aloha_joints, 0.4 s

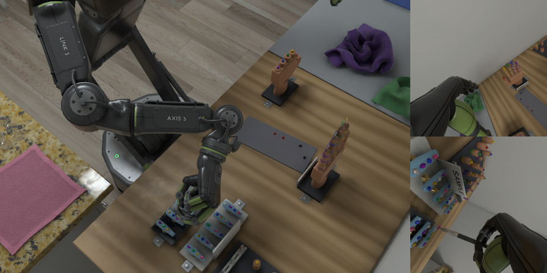R joints 61 31 -76 74 5 -111 29, 539 -380 927, -39 -82 -41, 92 -38 -11, 1, tips 17 39 107, 18 56 110, 4 55 115, -10 43 56, -22 42 51. L joints 103 30 -73 99 70 -97 64, 522 95 1201, 0 0 -100, -100 0 0, 96, tips 15 12 123, 21 -106 124, 4 -106 125, -13 -107 122, -28 -104 102. Torso joints 460. Base. Camera 834 -586 1757, -38 40 -84, 77 64 -4
[1.797, 0.532, -1.275, 1.722, 1.223, -1.692, 1.115, 1.00, 0.015, 0.012, 0.123, 0.021, -0.106, 0.124, 0.004, -0.106, 0.125, -0.013, -0.107, 0.122, -0.028, -0.104, 0.102, 1.058, 0.537, -1.327, 1.294, 0.086, -1.935, 0.513, 0.01, 0.017, 0.039, 0.107, 0.018, 0.056, 0.110, 0.004, 0.055, 0.115, -0.010, 0.043, 0.056, -0.022, 0.042, 0.051, 0.460, 0.000, 0.000, 0.000]

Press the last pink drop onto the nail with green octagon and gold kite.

[1.797, 0.532, -1.275, 1.722, 1.223, -1.693, 1.115, 1.00, 0.015, 0.012, 0.123, 0.021, -0.106, 0.124, 0.004, -0.106, 0.125, -0.013, -0.107, 0.122, -0.028, -0.104, 0.102, 1.063, 0.481, -1.263, 1.054, 0.109, -1.976, 0.564, 0.01, 0.020, 0.056, 0.094, 0.024, 0.034, 0.093, 0.005, 0.050, 0.112, -0.010, 0.043, 0.056, -0.021, 0.042, 0.051, 0.460, 0.000, 0.000, 0.000]
